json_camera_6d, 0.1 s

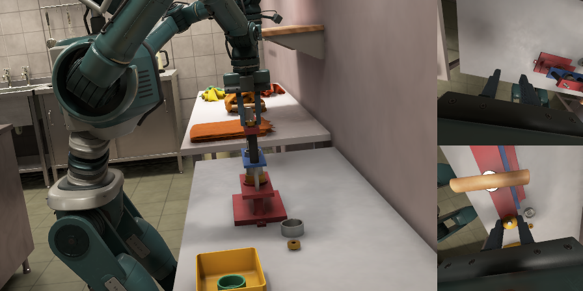R 79 -62 1275, 10 97 22, 99 -8 -10, 27. L 116 -254 1614, 11 97 22, 0 22 -98, 38. Base. Camera 496, -11 -97 -22
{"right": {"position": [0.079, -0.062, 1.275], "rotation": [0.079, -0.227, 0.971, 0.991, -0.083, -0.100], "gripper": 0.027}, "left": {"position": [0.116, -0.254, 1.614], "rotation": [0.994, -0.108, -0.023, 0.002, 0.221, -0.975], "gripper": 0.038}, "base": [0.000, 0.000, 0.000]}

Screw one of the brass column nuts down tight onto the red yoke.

{"right": {"position": [0.081, -0.063, 1.275], "rotation": [0.087, -0.227, 0.970, 0.990, -0.089, -0.109], "gripper": 0.038}, "left": {"position": [0.116, -0.254, 1.614], "rotation": [0.994, -0.108, -0.023, 0.002, 0.221, -0.975], "gripper": 0.038}, "base": [0.000, 0.000, 0.000]}
